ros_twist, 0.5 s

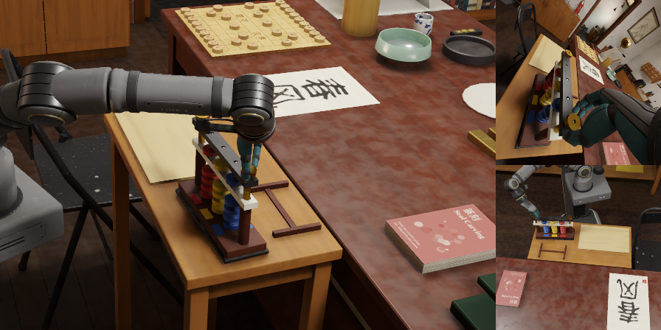R 377 -379 187, 0 0 -100, 80 60 0, 32, tips 12 17 104, 20 62 105, 6 62 105. Base. Camera -472 -1236 944, 60 60 -53, 74 -67 6

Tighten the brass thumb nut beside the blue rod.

twist: {linear: {x: 0.001, y: 0.000, z: -0.002}, angular: {x: 0.01, y: -0.02, z: -0.17}}
gripper: {position: 0.023}
thumb: {thumb_x: 0.001, thumb_y: 0.005, thumb_z: 0.000}
index: {index_x: 0.000, index_y: -0.011, index_z: 0.000}
middle: {middle_x: 0.000, middle_y: -0.013, middle_z: 0.000}
cmd_vel: {linear: {x: 0.000, y: 0.000}, angular: {z: 0.000}}
